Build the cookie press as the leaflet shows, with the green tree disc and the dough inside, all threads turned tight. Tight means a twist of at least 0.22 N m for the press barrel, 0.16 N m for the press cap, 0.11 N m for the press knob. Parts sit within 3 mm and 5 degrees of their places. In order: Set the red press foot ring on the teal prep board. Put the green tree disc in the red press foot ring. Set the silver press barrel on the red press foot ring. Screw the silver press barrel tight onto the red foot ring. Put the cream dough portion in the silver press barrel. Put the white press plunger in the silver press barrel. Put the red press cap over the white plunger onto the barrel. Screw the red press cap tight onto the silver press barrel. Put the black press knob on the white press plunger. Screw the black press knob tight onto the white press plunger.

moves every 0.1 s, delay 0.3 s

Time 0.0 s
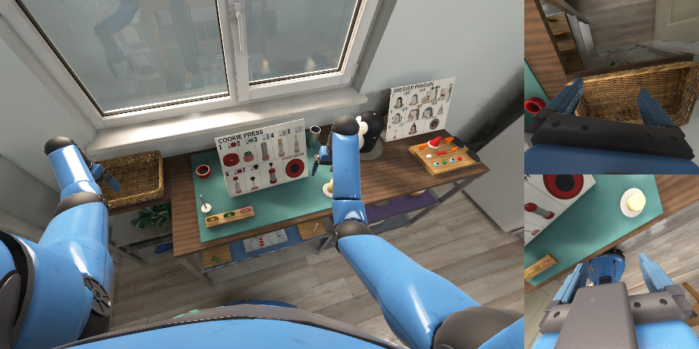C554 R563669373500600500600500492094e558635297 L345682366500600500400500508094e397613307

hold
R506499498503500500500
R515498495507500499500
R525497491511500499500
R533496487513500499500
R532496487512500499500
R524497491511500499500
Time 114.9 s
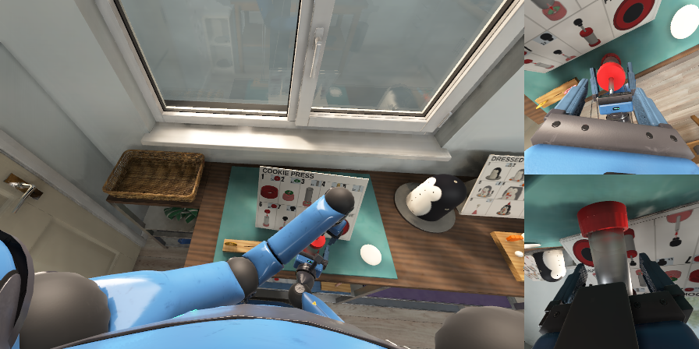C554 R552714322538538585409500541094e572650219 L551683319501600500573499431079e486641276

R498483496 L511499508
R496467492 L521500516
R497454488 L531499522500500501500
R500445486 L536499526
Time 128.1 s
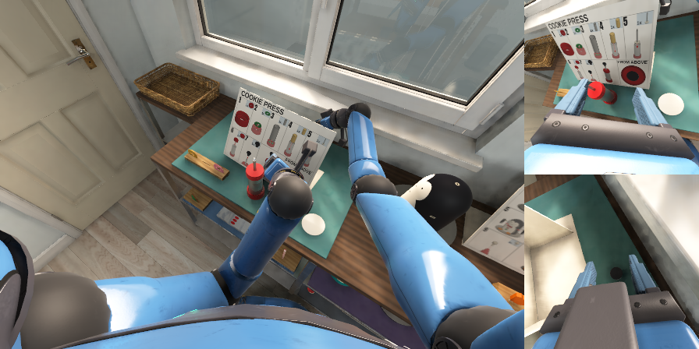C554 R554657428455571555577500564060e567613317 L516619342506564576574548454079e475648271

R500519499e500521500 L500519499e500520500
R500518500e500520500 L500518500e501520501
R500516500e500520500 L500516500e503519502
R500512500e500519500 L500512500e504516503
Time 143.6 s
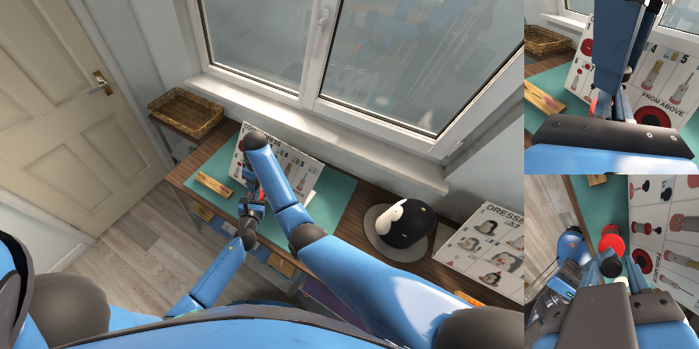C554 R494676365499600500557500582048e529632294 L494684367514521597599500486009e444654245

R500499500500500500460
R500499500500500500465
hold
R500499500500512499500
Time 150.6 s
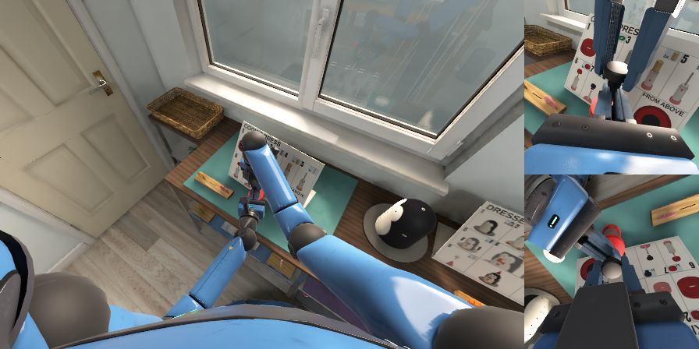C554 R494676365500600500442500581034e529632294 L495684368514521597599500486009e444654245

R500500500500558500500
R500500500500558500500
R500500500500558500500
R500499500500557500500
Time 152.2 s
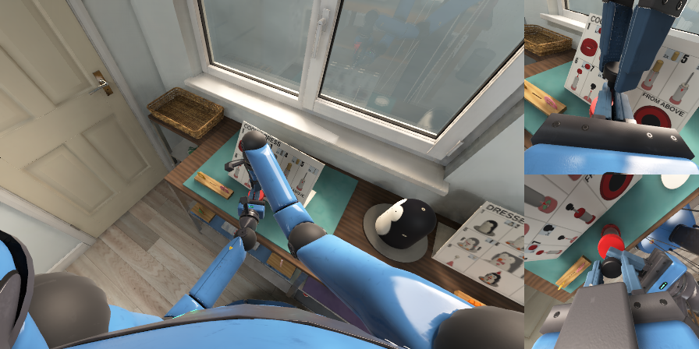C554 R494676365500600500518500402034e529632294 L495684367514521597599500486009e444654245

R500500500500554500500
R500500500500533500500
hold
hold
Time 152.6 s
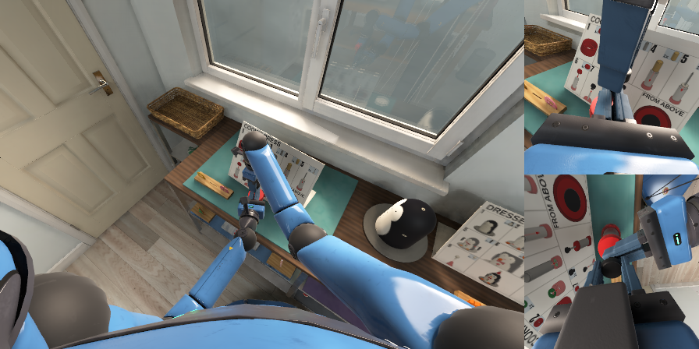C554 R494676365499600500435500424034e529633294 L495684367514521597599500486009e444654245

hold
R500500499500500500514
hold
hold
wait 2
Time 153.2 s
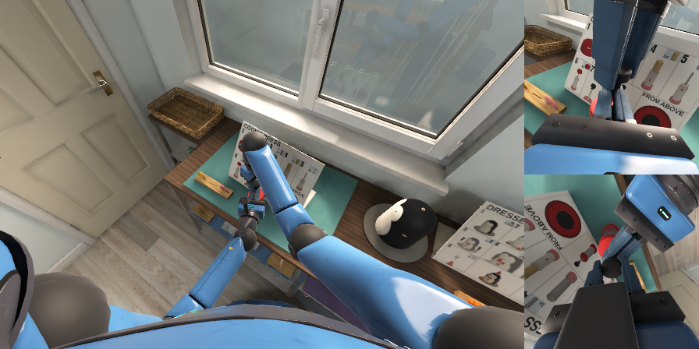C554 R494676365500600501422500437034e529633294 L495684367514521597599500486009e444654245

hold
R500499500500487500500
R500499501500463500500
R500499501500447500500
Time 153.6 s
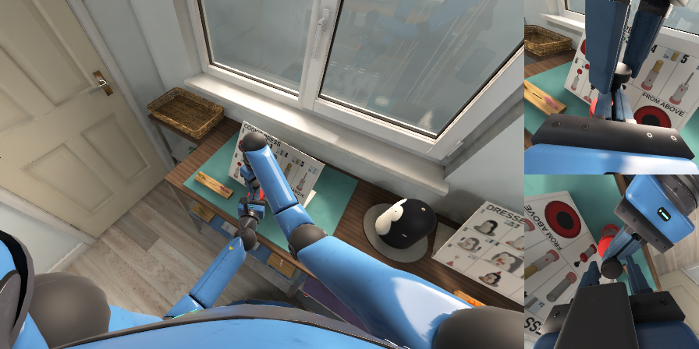C554 R494676364500600500422500437048e529633294 L495684367514521597599500486009e444654245

R500500500500443500500
R500500499500442500500
R500500500500442500500
R500500500500442500500
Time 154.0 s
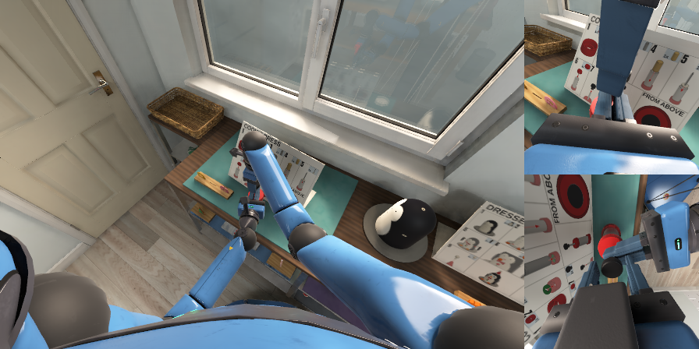C554 R494676365500600500482500402048e529632294 L495684367514521597599500486009e444654245

R500499500500442500500
R500499500500442500500
R500500500500442500500
R500500499500443500500
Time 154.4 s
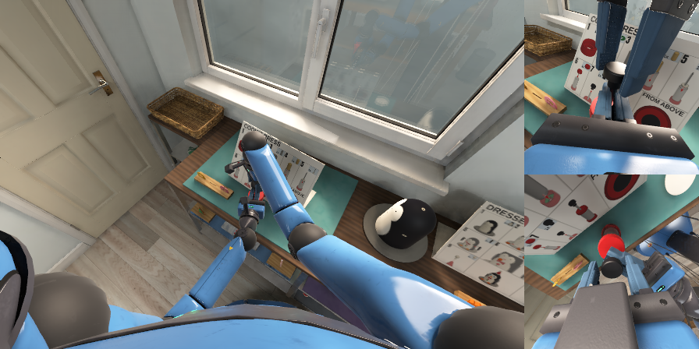C554 R494676365500600500565500424048e529632294 L495684367514521597599500486009e444654245

R500500499500442500500
R500500500500442500500
R500500500500442500500
R500499500500442500500
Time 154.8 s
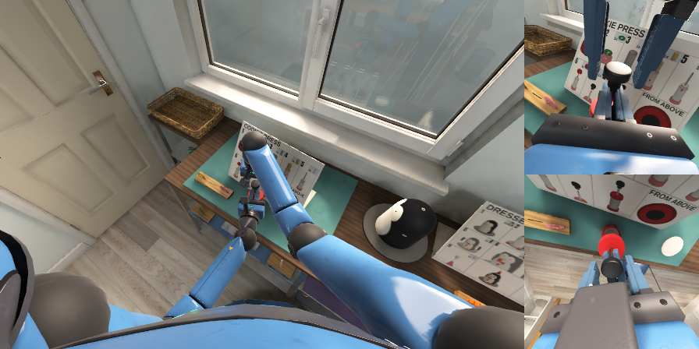C554 R494676365500600500600500504048e529632294 L495684367514521597599500486009e444654245

R500499500500443500500
R500499500500443500500
R500500500500442500500
R500500500500442500500
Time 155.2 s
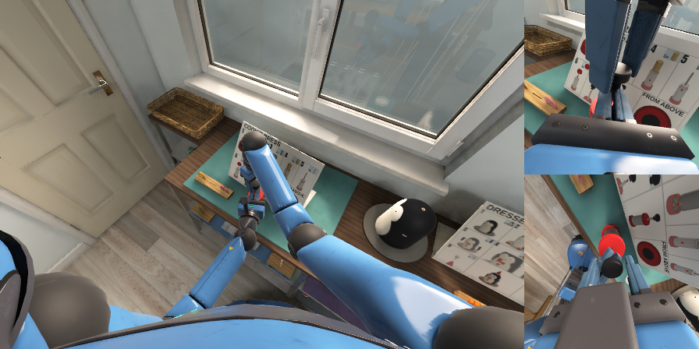C554 R494676365500600500560500580048e529632294 L495684367514521597599500486009e444654245

R500500500500442500500
R500500500500442500500
R500500500500442500500
R500499500500442500500
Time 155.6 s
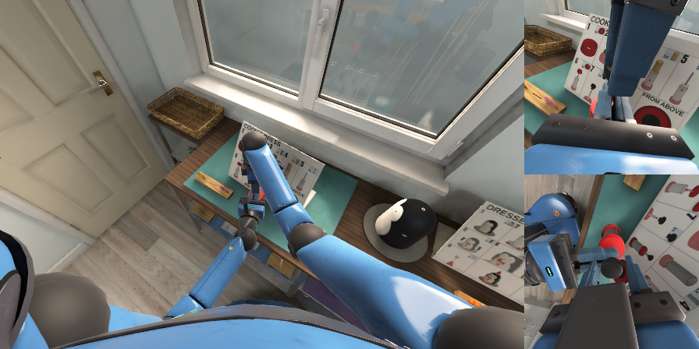C554 R494676365500600500476500597048e528632294 L495684367514521597599500486009e444654245

R500499499500442501500
R500499499500442501500
R500500500500442500500
R500500500501456500500
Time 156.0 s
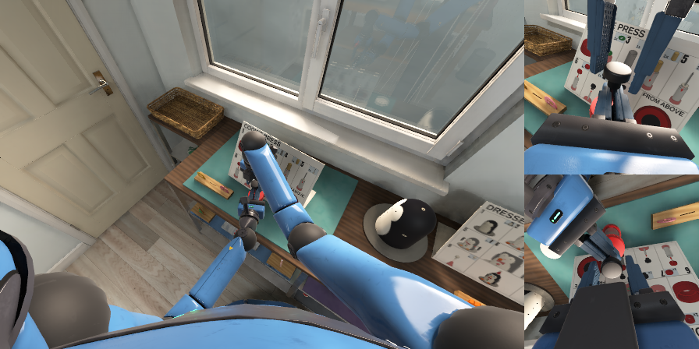C554 R494676365500600500409500541048e529632294 L495684367514521597599500486009e444654245

R500500500500479500500
R500500500500495500500
hold
hold
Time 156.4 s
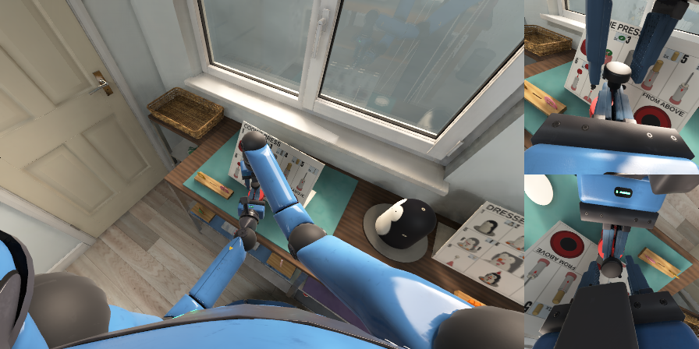C554 R494676365500600500402500480048e529632294 L495684367514521597599500486009e444654245

R500500499500500500460
R500500499500500500460
R500500500500500500460
hold
R500499500500500500464
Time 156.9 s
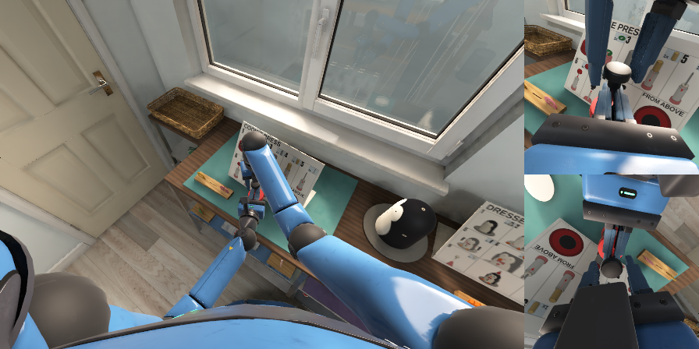C554 R494676365500600500402500480048e529632294 L495684367514521597599500486009e444654245

hold
R500499500500514500500
R500499500500537500500
R500499499500552500500
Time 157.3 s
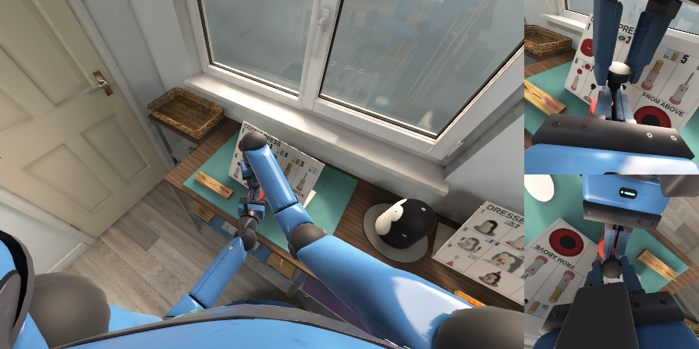C554 R494676365500600500402500480034e529632294 L495684367514521597599500486009e444654245

R500500499499557500500
R500500499499558500500
R500499500500558500500
R500499500500558500500
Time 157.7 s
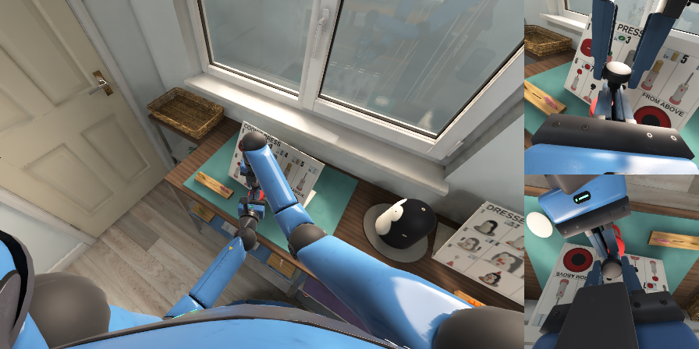C554 R494676365500600500412500548034e529632294 L494684367514521597599500486009e444654245

R500500500499558500500
R500500499499558500500
R500499499500558500500
R500499499500558500500
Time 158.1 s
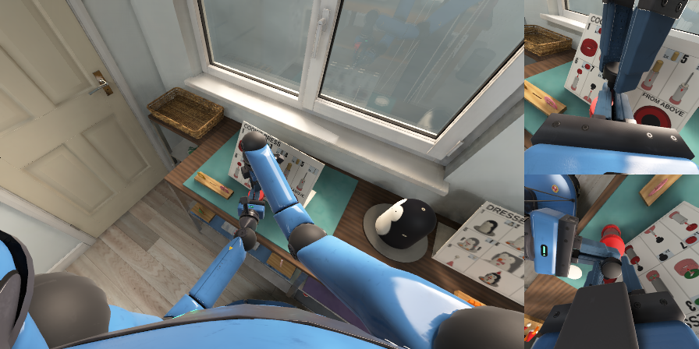C554 R494676365500600500483500599034e529632294 L495684367514521597599500486009e444654245

R500499500499558500500
R500500500499558500500
R500500500500558500500
R500499499500558500500
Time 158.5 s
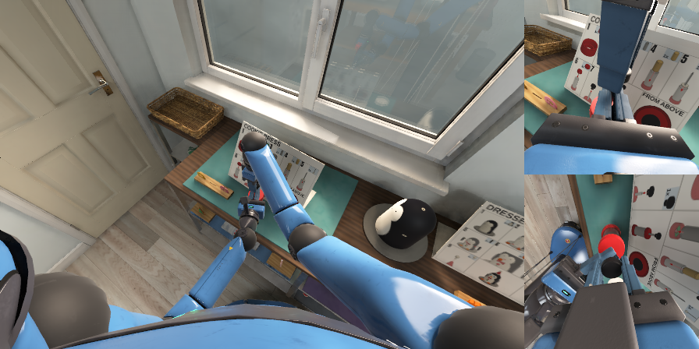C554 R494676365500600500566499575034e529632294 L495684367514521597599500486009e444654245

R500499499500558501500
R500500499500558501500
R500500500500558500500
R500500500500558500500
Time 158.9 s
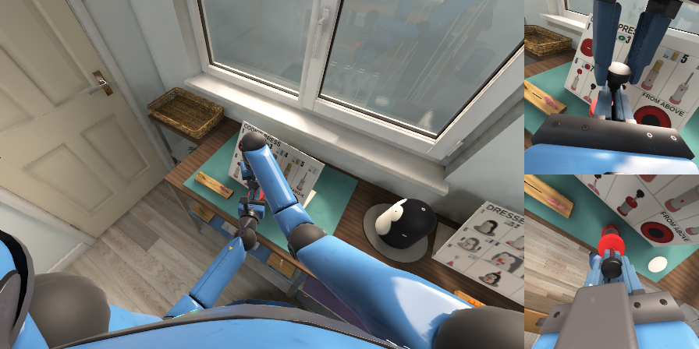C554 R494676365500600500600500495034e529633294 L495684367514521597599500486009e444654245

R500500500500558501500
R500500500500558500500
R500500500500558500500
R500500500500558500500
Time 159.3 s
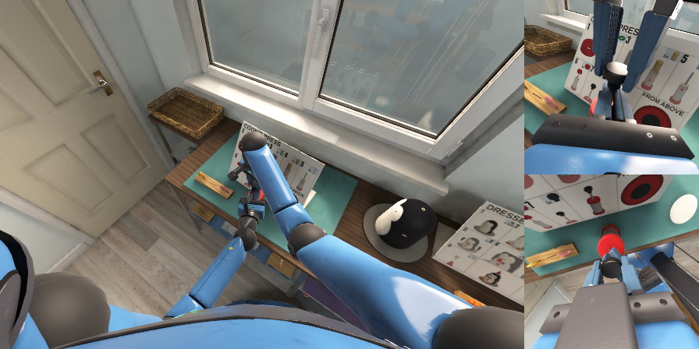C554 R494676365500600500559500419034e529632294 L495684367514521597599500486009e444654245

R500500500500558500500
R500500500500558500500
R500500500500558500500
R500499500500545500500
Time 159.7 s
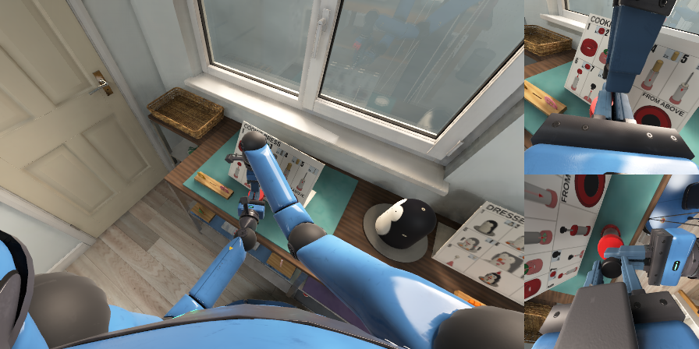C554 R494676365500600500474500404034e529632294 L495684367514521597599500486009e444654245

R500499500500521500500
hold
hold
hold
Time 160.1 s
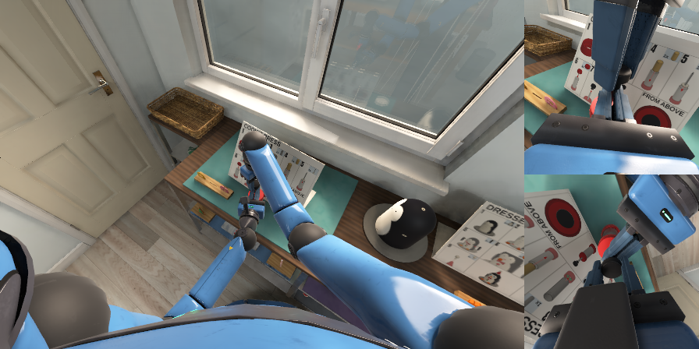C554 R494676365500600500422500438034e529632294 L495684367514521597599500486009e444654245

hold
R500500499500500500514
hold
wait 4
R500499500500486500500
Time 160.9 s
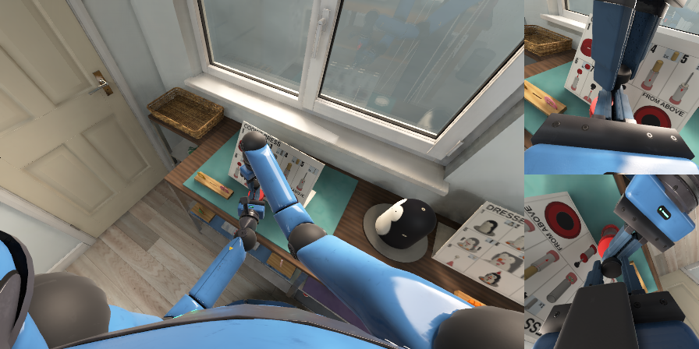C554 R494676365500600500422500438045e529632294 L495684367514521597599500486009e444654245

R500499500500463500500
R500500500500447500500
R500500500500443500500
R500499500500442500500
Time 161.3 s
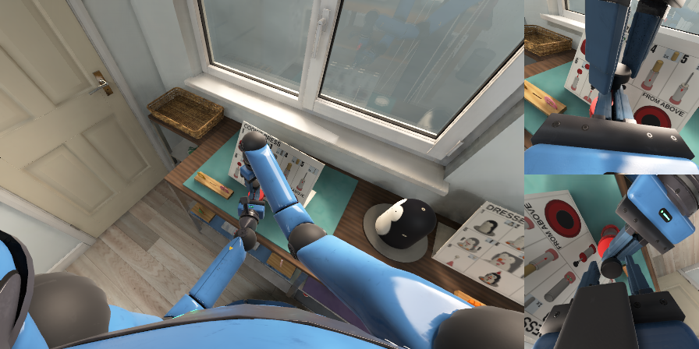C554 R494676365500600500433500425048e529632294 L495684367514521597599500486009e444654245

R500499500500442501500
R500500500500442501500
R500500500500442500500
R500500499500442500500
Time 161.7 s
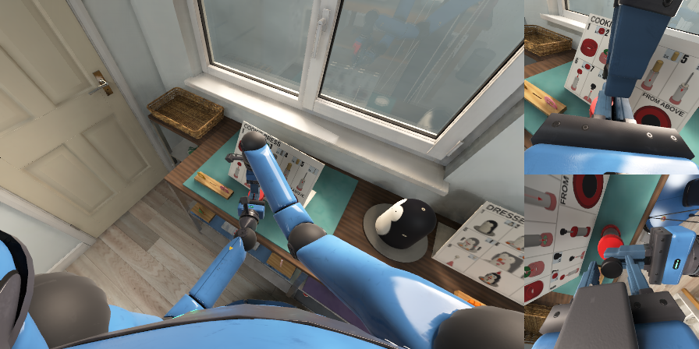C554 R494676365500600500515500401048e529632294 L495684367514521597599500486009e444654245

R500499499500442500500
R500500500500442500500
R500500500500442500500
R500500500500443500500
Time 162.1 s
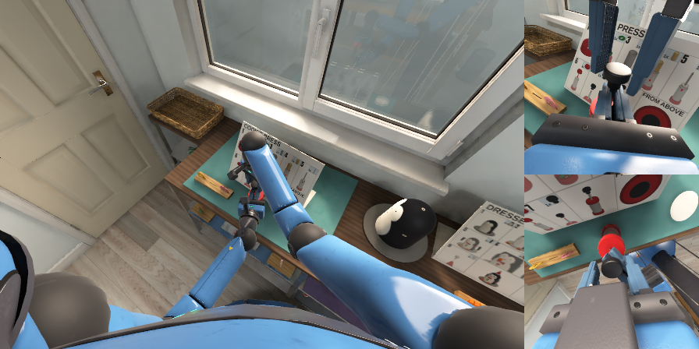C554 R494676365500600500586500450048e529632294 L495684367514521597599500486009e444654245

R500500500500442500500
R500500500500442500500
R500499500500442500500
R500499499500442500500
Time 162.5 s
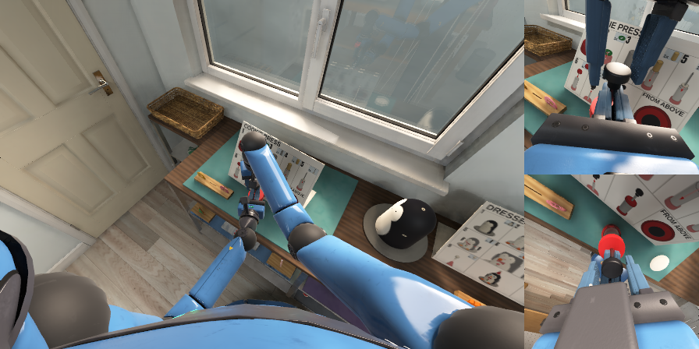C554 R494676365500600500593500536048e528632294 L495684367514521597599500486009e444654245

R500500499500442500500
R500500500500442500500
R501500500500442500500
R501500500500442500500
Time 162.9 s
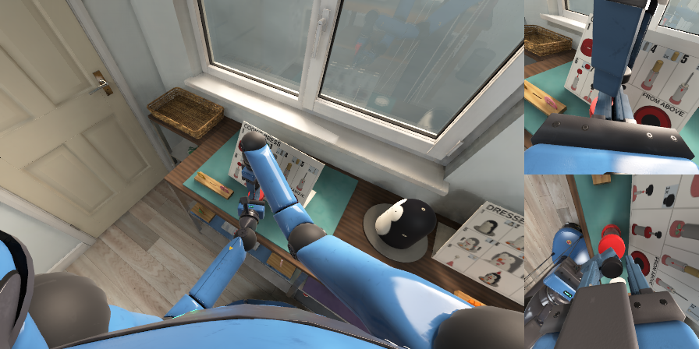C554 R494676365500600500530500595048e529632294 L495684367514521597599500486009e444654245

R500500500500443500500
R500499500500443500500
R500499499500442500500
R500500499500442500500
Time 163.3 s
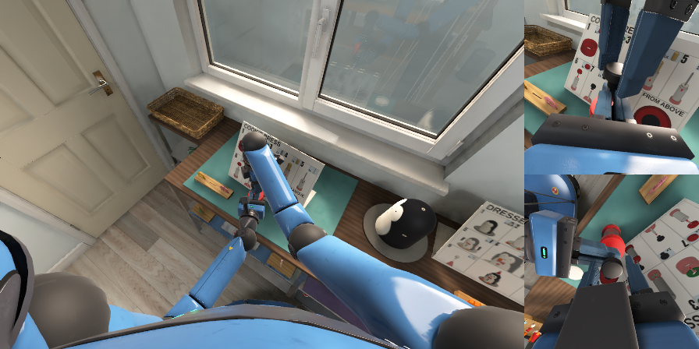C554 R494676365500600500445500583048e529632294 L495684367514521597599500486009e444654245

R500500500500442500500
R500500500500455500500
R500499500500479500500
hold
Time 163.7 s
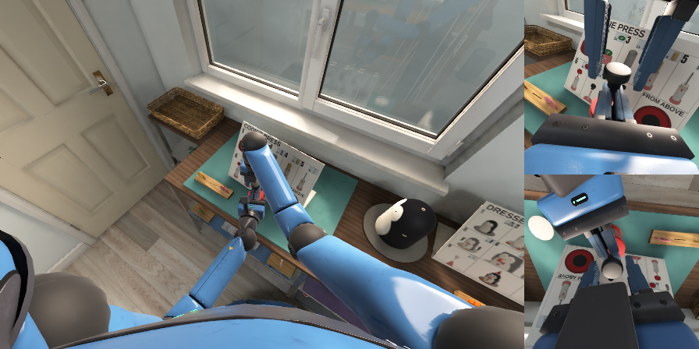C554 R494676365500600500400500509048e529632294 L495684367514521597599500486009e444654245

hold
R500500500
R500500500500500500460
R500500500500500500460
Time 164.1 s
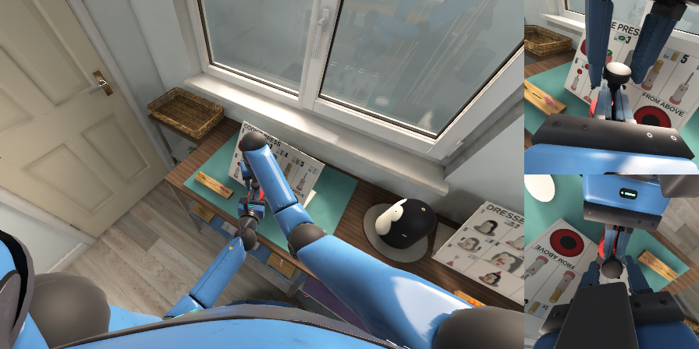C554 R494676365500600500402500480048e529632294 L495684367514521597599500486009e444654245

R500500500500500500460
R500500500500500500460
R500499500500500500490
R500499499500500500490
R500499499500513500490
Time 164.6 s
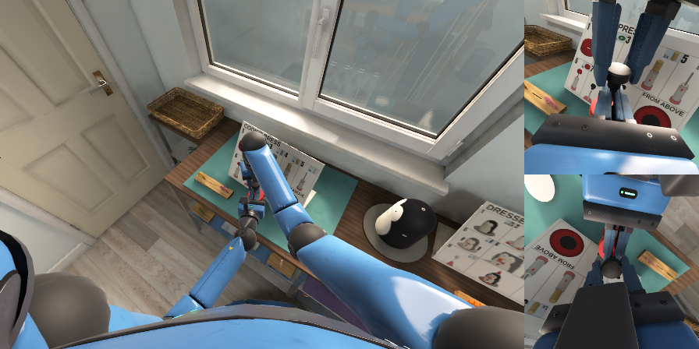C554 R494676365500600500402500480034e528632294 L495684368514521597599500486009e444654245

R500500500500537501500
R499500500500553501500
R499499500500558500500
R499500500500558500500
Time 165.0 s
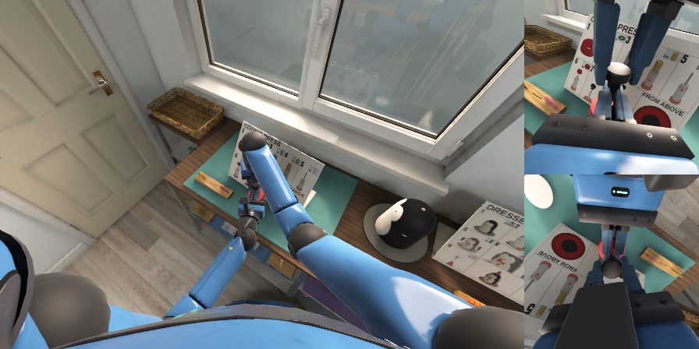C554 R494676365500600500400500506034e529632294 L495684367514521597599500486009e444654245

R499500500500558500500
R500499500500558500500
R500499500500558500500
R500500500500558500500
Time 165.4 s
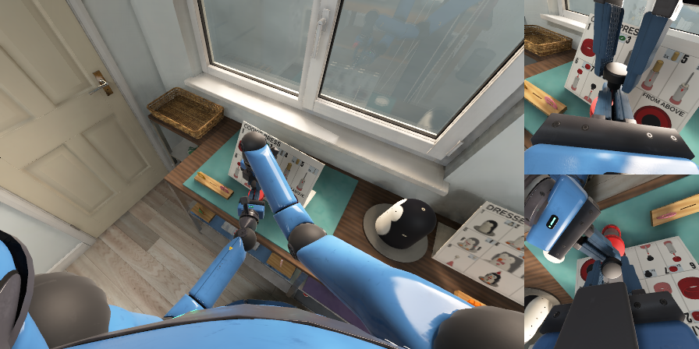C554 R494677365500600500442500582034e528632294 L494684367514521597599500486009e444654245

R500500500500557500500
R500500500500558500500
R500500501500558500500
R500500501500558500500
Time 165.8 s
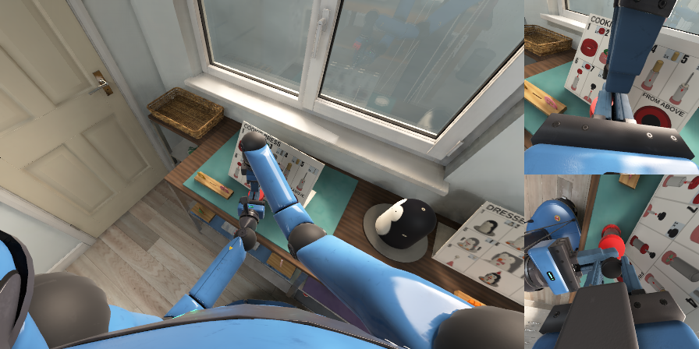C554 R494677365500600500527500596034e528632294 L494684368514521597599500486009e444654245

R500500500500558500500
R500500500500558500500
R500501500500558500500
R500501500500558500500
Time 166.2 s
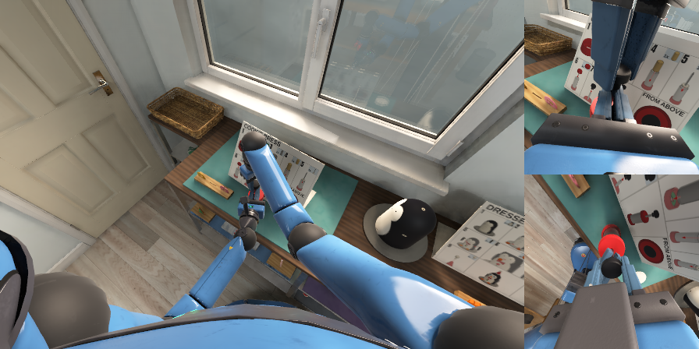C554 R494677365500600500592500539034e529632294 L495684368514521597599500486009e444654245

R500501500500558500500
R500502500500558500500
R500502500500558500500
R500502500500558500500
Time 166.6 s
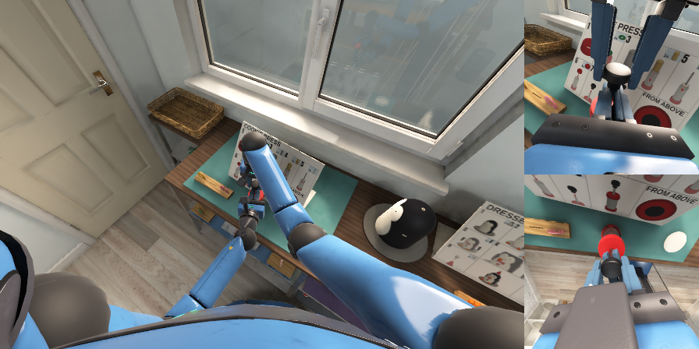C554 R494677365500600500588500453034e528632294 L495685368514521597599500486009e444654245

R500502499500558500500
R500502499500559500500
R501502499500559500500
R500502499500559500500
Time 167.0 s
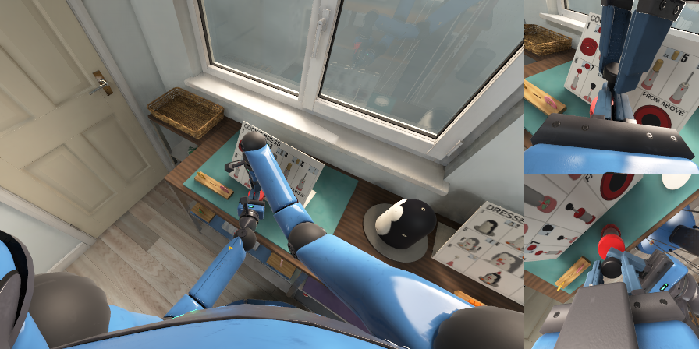C554 R494677365500600499519499402034e529632295 L495685367515521597599500485010e444654245

R500502499500558500500
R500502499500545500500
R500502499500522500500
hold
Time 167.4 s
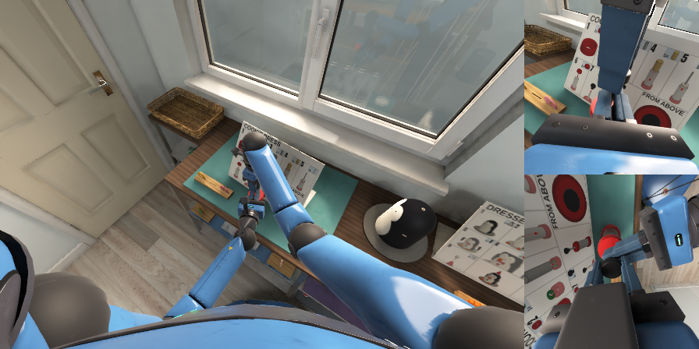C554 R494677365500600500435499424034e529632294 L495685367515521597599500485010e444654245

hold
R500502500500500500514
hold
hold
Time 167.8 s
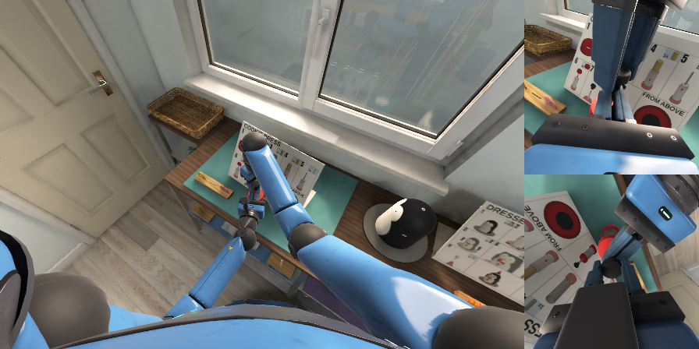C554 R494677365500600500422500438034e529632294 L495685368514521597599500485009e444654245

hold
hold
hold
hold
hold
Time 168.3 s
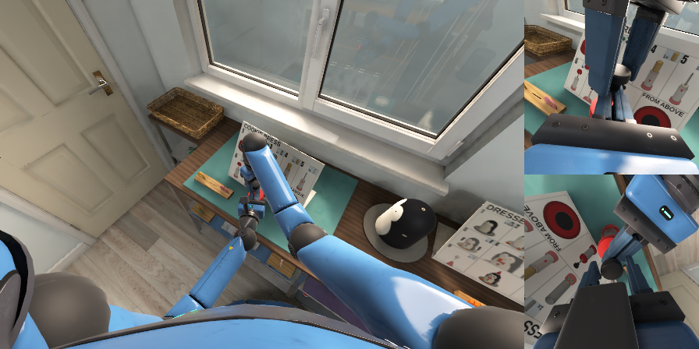C554 R494678365500600500422500438048e529632294 L495684368514521597599500486009e444654245

R500498499 L500500500500500500513
R500496499500496500500
R500497500500476500500
R500499500500454500500
R500500500500445500500
R500499500500444500500
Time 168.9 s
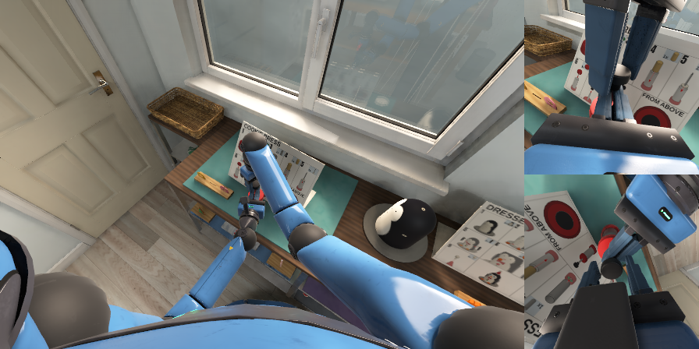C554 R494677365500600500427500432048e529632294 L495684368514521597599500486013e444654245

R500499500500444500500
R500500499500443500500
R500500499500443500500
R500500500500444500500 L500500499
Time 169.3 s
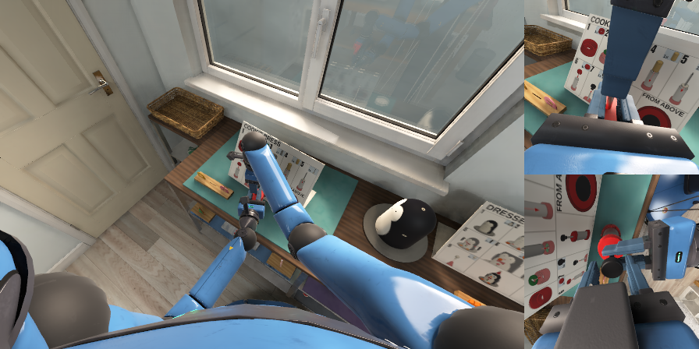C554 R494677365500600500501500400048e529632294 L495684368514521597599500486022e444654245

R500500500500444500500 L500501499
R500499500500443500500 L500503500
R501499500499443500500 L500504500
R501500500499444500500 L500503500
